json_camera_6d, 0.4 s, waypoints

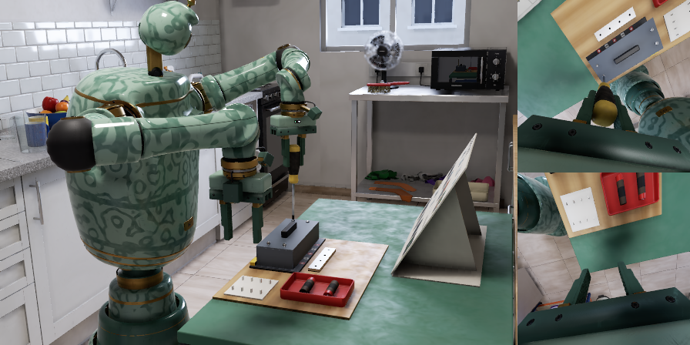R -31 120 1156, 4 97 24, 92 6 -38, 50. L 90 -29 1559, 1 98 21, -92 9 -38, 29. Base. Camera 568, -3 -97 -24
{"right": {"position": [-0.031, 0.120, 1.156], "rotation": [0.386, -0.239, 0.891, 0.922, 0.062, -0.383], "gripper": 0.050}, "left": {"position": [0.090, -0.029, 1.559], "rotation": [0.391, 0.185, -0.902, -0.920, 0.092, -0.380], "gripper": 0.029}, "base": [0.000, 0.000, 0.000]}

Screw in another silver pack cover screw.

{"right": {"position": [-0.030, 0.120, 1.156], "rotation": [0.386, -0.239, 0.891, 0.922, 0.063, -0.383], "gripper": 0.050}, "left": {"position": [0.090, -0.027, 1.559], "rotation": [0.452, 0.183, -0.873, -0.892, 0.106, -0.439], "gripper": 0.000}, "base": [0.000, 0.000, 0.000]}
